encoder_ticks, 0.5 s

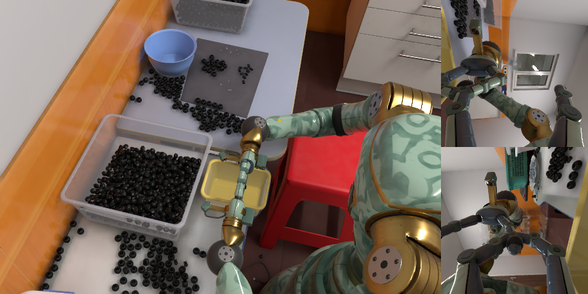R joints 18 38 -23 117 -60 57 -73, 330 -26 843, 0 100 0, 1 0 -100, 1, tips 0 -6 90, 0 5 91. L joints 42 45 -55 120 143 -30 94, 330 -32 891, 0 -99 13, 1 13 99, 83, tips 0 49 97, 0 -49 97. Torso joints 250. Camera 290 451 1604, 11 -60 -79, -97 -22 3
2247,2480,1783,3374,1362,2691,1223,1,0,-6,90,0,5,91,2523,2560,1423,3415,3679,1708,3120,83,0,49,97,0,-49,97,250

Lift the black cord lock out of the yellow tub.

2238,2492,1805,3363,1385,2710,1207,0,0,19,58,0,-23,45,2543,2576,1412,3417,3668,1710,3139,83,0,50,97,0,-57,93,250
